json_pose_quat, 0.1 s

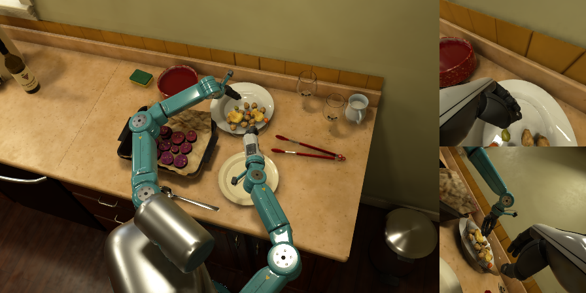R 529 311 136, 48 51 -72, 17 75 64, 26, tips 15 26 125, 21 67 126, 5 67 125. L 587 579 61, 63 -29 -72, 10 -89 44, 0, tips 16 -39 124, 21 -52 124, 5 -54 125. Camera 192 -435 1421, 14 52 -84, 89 -43 -12
{"right": {"position": [0.529, 0.311, 0.136], "rotation": [0.205, 0.163, 0.912, 0.316], "gripper": 0.026, "thumb": [0.015, 0.026, 0.125], "index": [0.021, 0.067, 0.126], "middle": [0.005, 0.067, 0.125]}, "left": {"position": [0.587, 0.579, 0.061], "rotation": [0.198, 0.920, 0.122, 0.315], "gripper": 0.000, "thumb": [0.016, -0.039, 0.124], "index": [0.021, -0.052, 0.124], "middle": [0.005, -0.054, 0.125]}}

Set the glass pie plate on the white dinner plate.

{"right": {"position": [0.512, 0.290, 0.163], "rotation": [0.204, 0.163, 0.913, 0.315], "index": [0.021, 0.068, 0.126], "middle": [0.004, 0.067, 0.125]}, "left": {"position": [0.591, 0.606, 0.063], "rotation": [0.196, 0.921, 0.124, 0.315], "thumb": [0.022, -0.066, 0.111], "index": [0.020, -0.038, 0.118], "middle": [0.005, -0.043, 0.119]}}
